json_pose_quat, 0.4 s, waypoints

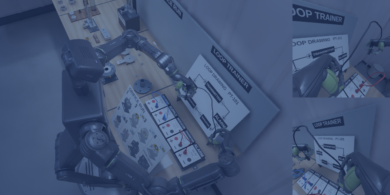R 566 -226 291, -31 68 -66, 91 42 1, 2, tips 16 35 106, 19 58 107, 7 45 62, -10 43 55, -22 42 51. L 508 -9 279, -10 -73 -67, -99 13 0, 3, tips 16 -34 106, 18 -57 108, 6 -45 63, -11 -43 56, -22 -42 51. Base. Camera 175 -644 1294, 11 56 -82, 98 -20 -1
{"right": {"position": [0.566, -0.226, 0.291], "rotation": [0.343, -0.488, -0.770, -0.227], "gripper": 0.002, "thumb": [0.016, 0.035, 0.106], "index": [0.019, 0.058, 0.107], "middle": [0.007, 0.045, 0.062], "ring": [-0.010, 0.043, 0.055], "little": [-0.022, 0.042, 0.051]}, "left": {"position": [0.508, -0.009, 0.279], "rotation": [0.303, 0.602, -0.689, 0.267], "gripper": 0.003, "thumb": [0.016, -0.034, 0.106], "index": [0.018, -0.057, 0.108], "middle": [0.006, -0.045, 0.063], "ring": [-0.011, -0.043, 0.056], "little": [-0.022, -0.042, 0.051]}, "base": [0.000, 0.000, 0.000]}

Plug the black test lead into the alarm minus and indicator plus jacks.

{"right": {"position": [0.556, -0.230, 0.239], "rotation": [0.343, -0.488, -0.770, -0.226], "gripper": 0.000, "thumb": [0.017, 0.045, 0.102], "index": [0.021, 0.046, 0.100], "ring": [-0.010, 0.043, 0.056]}, "left": {"position": [0.501, -0.012, 0.226], "rotation": [0.310, 0.586, -0.703, 0.258], "gripper": 0.000, "thumb": [0.017, -0.042, 0.101], "index": [0.021, -0.044, 0.100], "middle": [0.007, -0.045, 0.063], "ring": [-0.011, -0.043, 0.055], "little": [-0.022, -0.041, 0.051]}}
